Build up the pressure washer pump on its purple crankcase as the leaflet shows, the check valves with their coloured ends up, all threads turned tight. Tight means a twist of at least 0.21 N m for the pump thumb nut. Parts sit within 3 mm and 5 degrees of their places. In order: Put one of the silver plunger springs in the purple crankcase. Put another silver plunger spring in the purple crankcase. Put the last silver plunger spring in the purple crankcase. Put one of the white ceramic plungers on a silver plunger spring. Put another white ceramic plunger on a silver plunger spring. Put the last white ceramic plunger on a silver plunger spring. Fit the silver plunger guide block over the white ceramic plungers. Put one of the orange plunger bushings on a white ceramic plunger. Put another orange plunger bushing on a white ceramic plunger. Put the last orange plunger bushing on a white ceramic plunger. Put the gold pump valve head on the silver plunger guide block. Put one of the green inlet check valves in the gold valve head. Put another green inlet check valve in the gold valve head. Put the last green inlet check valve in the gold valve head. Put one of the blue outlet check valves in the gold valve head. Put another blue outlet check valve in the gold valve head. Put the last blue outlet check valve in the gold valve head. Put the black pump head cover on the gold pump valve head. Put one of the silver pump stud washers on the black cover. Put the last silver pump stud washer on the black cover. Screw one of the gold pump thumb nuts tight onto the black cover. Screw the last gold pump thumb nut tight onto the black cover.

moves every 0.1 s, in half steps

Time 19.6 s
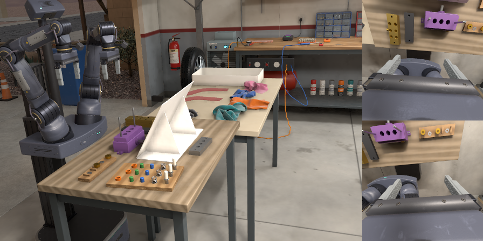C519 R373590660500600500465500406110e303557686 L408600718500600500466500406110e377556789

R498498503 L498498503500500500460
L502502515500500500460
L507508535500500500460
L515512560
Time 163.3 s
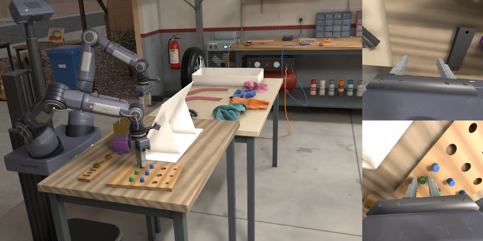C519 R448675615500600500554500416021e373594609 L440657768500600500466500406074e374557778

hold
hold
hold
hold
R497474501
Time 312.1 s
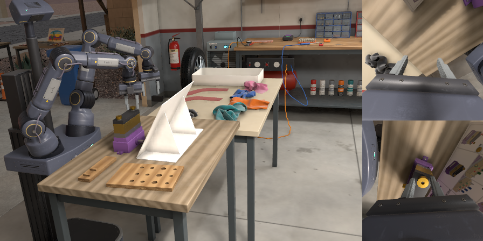C519 R432639705500600500598500522039e367566662 L449639767500600500410500457074e375557777

R497498498500392500500
R497500498500394500500
R498500499500394500500
R498498499500392500500
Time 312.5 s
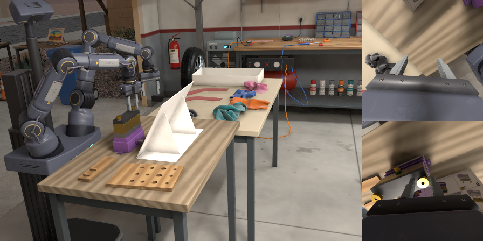C519 R432640705500600499551501586039e370568658 L449639767500600500410500457074e375557777

R497498498502392501500
R496498500502394501500
R498500499501394498500
R498500499501400498481
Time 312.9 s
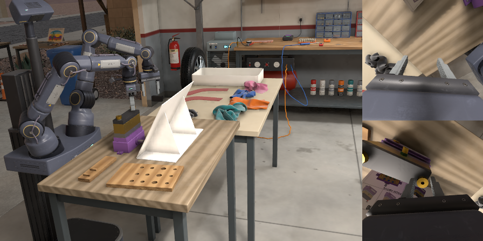C519 R432639705500600500473500596039e374571653 L449639767500600500410500457074e375557777

R497498498500432500500
R497498498500468500500
R497498501500490500500
hold
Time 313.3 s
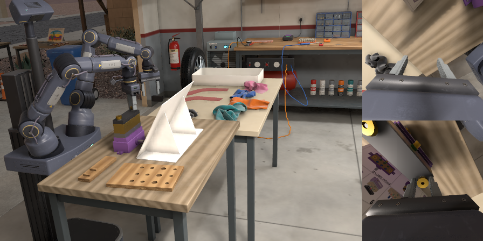C519 R432639705500600500443500582026e375572651 L449639767500600500410500457074e375557777

hold
hold
R498498499500500500492
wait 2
R498498499500544500500
R498500499500590500500e483486520
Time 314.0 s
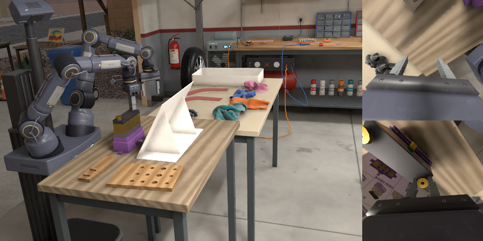C519 R432639705500600500463500593026e375572652 L449639767500600500410500457074e375557777

R498500499500606500500
R498500499500608500500
R498500499500608500500
R498500499500608500500
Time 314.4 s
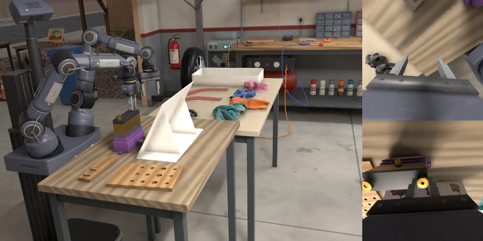C519 R432639705500600500542500591026e371568656 L449639767500600500410500457074e375558777

R498500499500608500500
R497500498500608500500
R498500496500608500500
R498500496500608500500
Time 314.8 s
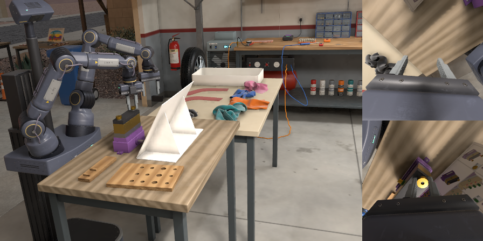C519 R432639705500600500594500533026e368566661 L449639767500600500410500457074e375558777

R498500496500606500500
R497500498500610500500
R497500498500608500500
R497500498499608502500e485494533
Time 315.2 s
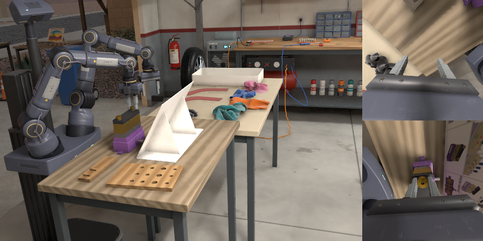C519 R432640705500600500589500455026e365565666 L449639767500600500410500457074e375558777

R495500497499608502500
R495500497499610502500
R495500497499608502500
R495500497499606502500
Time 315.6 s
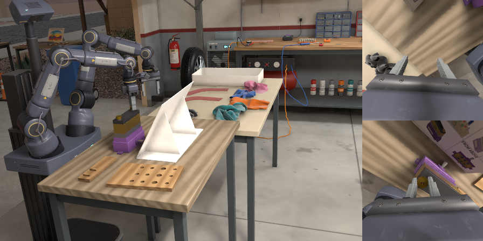C519 R432640705500600500528500404026e362564672 L449639767500600500410500457074e375557777

R495500497499608502500
R495500497499608502500
R494500499499610502500
R496500500500606500500
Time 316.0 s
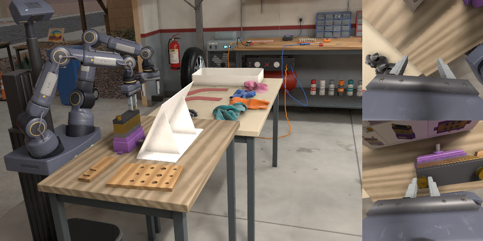C519 R432640705500600500449500414026e360564678 L449639767500600500410500457074e375557777

R496500500500608500500
R496500500500608500500e490506536
R496500500500608500500
R496500500500606500500
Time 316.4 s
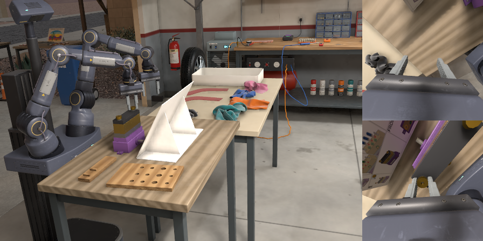C519 R432640704500600500403500476026e357564684 L449639767500600500410500457074e375558777

R496500500500608500500
R496500500500608500500
R496500500500608500500
R498500499500608500500e493514540
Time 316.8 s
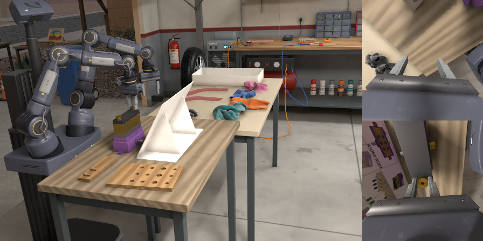C519 R432640704500600500416500554026e355566691 L449639767500600500410500457074e375558777

R498500499500606500500
R498500499500602500512
R498500499500568500500
R498500499500532500500
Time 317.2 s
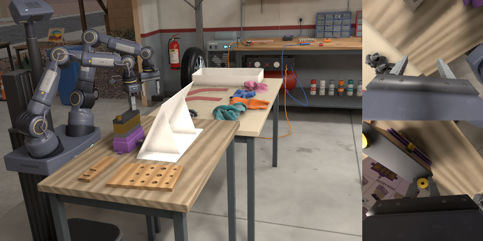C519 R432640705500600500462500593026e354569698 L449639767500600500410500457074e375557777

R498498499500512500500
hold
hold
R497500498
hold
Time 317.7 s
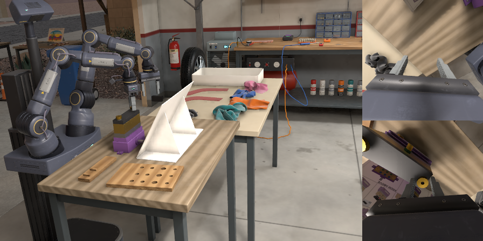C519 R432640705500600500465500594038e354569699 L449639767500600500410500457074e375557777

hold
hold
R497498498500456500500
R497498498500410500500
R498498499501396498500
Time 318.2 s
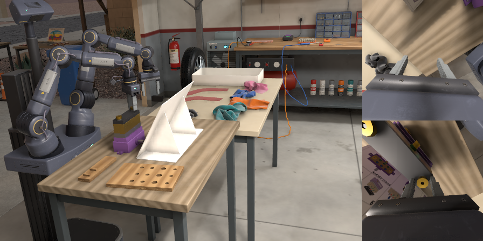C519 R432640704500600500436500577038e355568695 L449639767500600500410500457074e375557777

R498498499501396498500
R497498498500396500500e509492473
R497498498500394500500
R498500499500392500500
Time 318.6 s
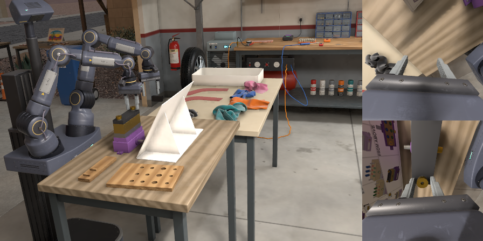C519 R432640705500600500400500509038e356565688 L449639767500600499410500457074e375557777

R498498499500394500500
R497498501500396500500
R496498500500396500500
R497498498500394500500
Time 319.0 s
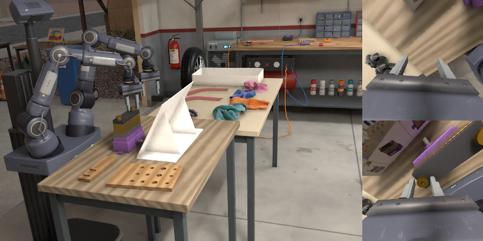C519 R432640705500600500424500435038e358564681 L449639767500600500410500457074e375557777

R497500498500394500500
R498500499500394500500
R498498499500396500500e511502478
R497498498500394500500
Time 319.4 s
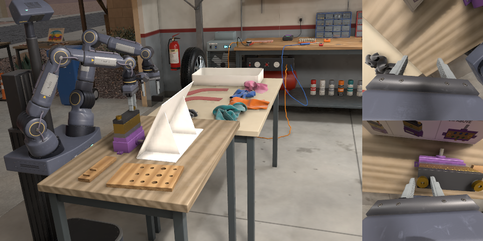C519 R432640705500600500492500400038e361564675 L449639767500600500410500457074e375558777

R497498498500392500500
R497498498500394500500
R498498499500394500500
R498500499500394500500
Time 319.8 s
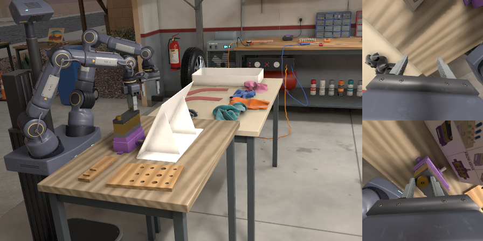C519 R432640705500600500567500426038e364564669 L449639767500600500410500457074e375558777

R498500499500396500500
R497498498500394500500
R497498498500392500500
R497500498500396500500e510506483
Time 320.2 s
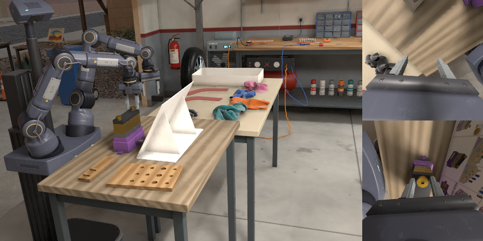C519 R432640705500600500600500495038e367566663 L449639767500600500410500457074e375558777

R497500498500394500500
R497498501500396500500
R498498499500396500500
R498500499501396498500
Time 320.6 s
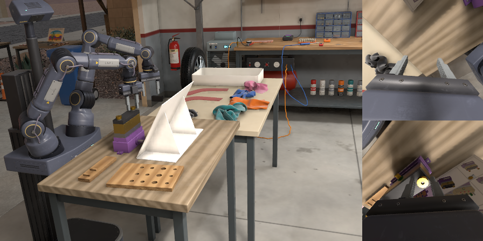C519 R432640705500600499573501568038e369567659 L449639767500600500410500457074e375558777

R497500498501396498500
R497498498500394500500
R498498499500396500500
R498498499500394500500
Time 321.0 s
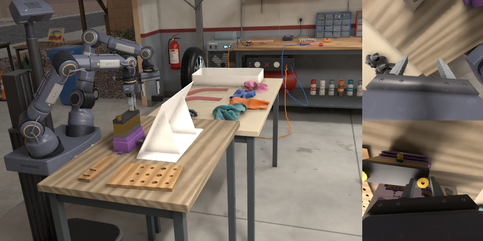C519 R432640705500600500502500600038e372570654 L449639767500600500410500457074e375558777

R497500498500402500481
R497500498500430500500
R496498500500470500500
R497498501500490500500
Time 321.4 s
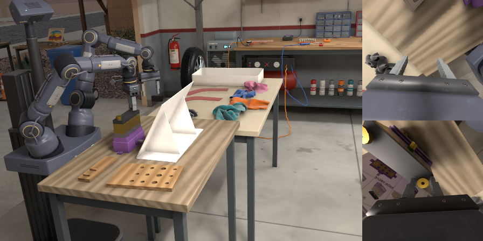C519 R432640704500600500453500588030e374572651 L449639767500600500410500457074e375558777

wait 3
R498498499500500500491
hold
hold
R498498499501546498500
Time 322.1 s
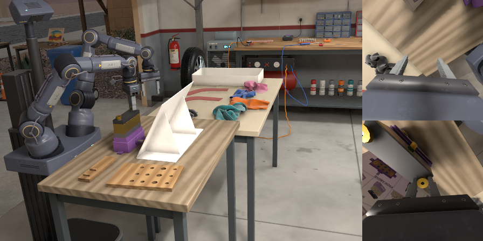C519 R432640704500600499452500588027e375572652 L449639767500600500410500457074e375558777

R498500499501590498500
R497500498500608500500e483482525
R497500498500608500500
R497500498500608500500
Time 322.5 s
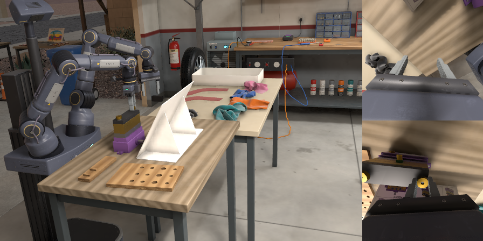C519 R432640705500600500525500597026e371568656 L449639767500600500410500457074e375557777

R497500498500608500500
R497500498500608500500
R497500498500612500500
R497500498500610500500
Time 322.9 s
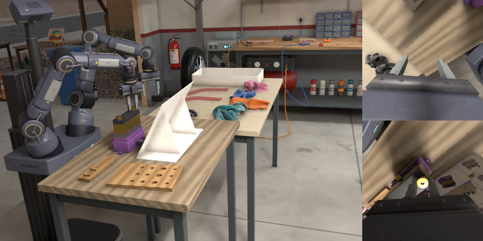C519 R432640705500600500588500548026e368566661 L449639767500600500410500457074e375557777

R497500498500608500500
R497500498500610500500
R497500498500610500500
R497500498500608500500
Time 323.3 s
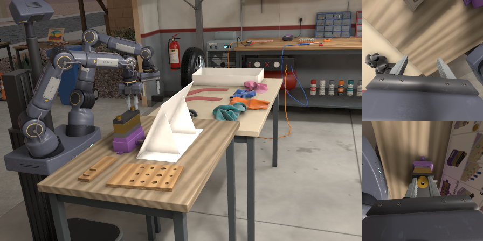C519 R432640705500600500595500469026e366565665 L449639767500600500410500457074e375557777

R497500498500608500500e486496531
R497500498500608500500
R497500498499610502500
R497500498499610502500
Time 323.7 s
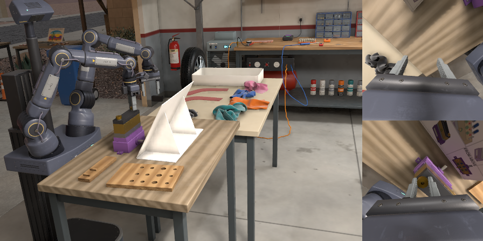C519 R432640705500600500542500409026e363564671 L449639767500600500410500457074e375558777

R497500498500610500500
R497500498500608500500
R497500498500610500500
R497500498500608500500
